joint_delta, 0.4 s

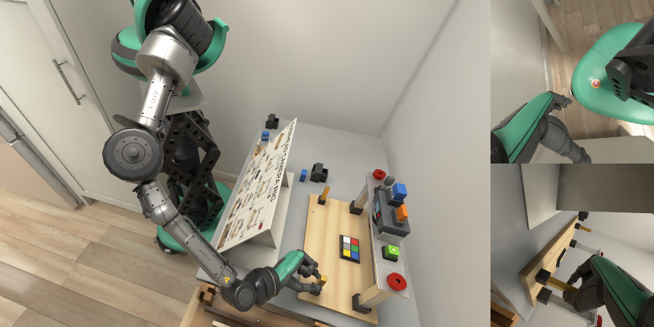R joints 127 140 -146 63 -11 54 -20, 169 -683 896, 72 -58 -38, 62 78 -2, 3, tips 18 33 124, 18 57 125, 6 45 63, -10 43 56, -22 42 51. L joints -1 8 -4 21 32 -27 -38, 70 270 516, -64 5 -76, -74 23 64, 96, tips 15 12 123, 21 -106 124, 4 -106 125, -13 -107 122, -28 -104 102. Torso joints 410. Base. Camera -77 -771 1484, 28 64 -72, 92 -38 3

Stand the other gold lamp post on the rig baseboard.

R520498486480498505495497t502516495i502484494m500499501r500500500l501500500 Lt500500500i500500500m500500500
